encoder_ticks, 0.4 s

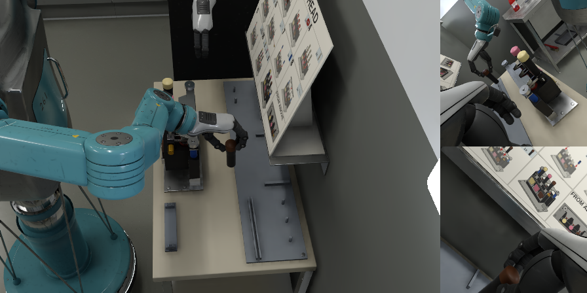R joints 107 28 -121 115 27 -74 112, 555 -112 189, 35 -1 -94, 94 -5 35, 21, tips 15 28 124, 24 64 125, 7 64 125. L joints 105 50 -105 83 131 -65 -68, 508 226 218, 0 0 -100, 0 100 0, 42, tips 15 -18 124, 24 -75 126, 7 -75 125. Torso joints 325. Base. Camera 447 -846 1075, 7 64 -77, 100 -9 2
3271,2372,675,3356,2355,1211,3326,21,15,28,124,24,64,125,7,64,125,3242,2617,850,2996,3536,1313,1270,42,15,-18,124,24,-75,126,7,-75,125,325,0,0,2048

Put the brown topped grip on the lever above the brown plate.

3351,2295,771,3440,2521,1064,3338,6,17,48,118,23,56,122,6,55,121,3249,2616,843,2997,3540,1315,1269,42,15,-19,124,24,-75,126,7,-75,125,324,0,0,2048
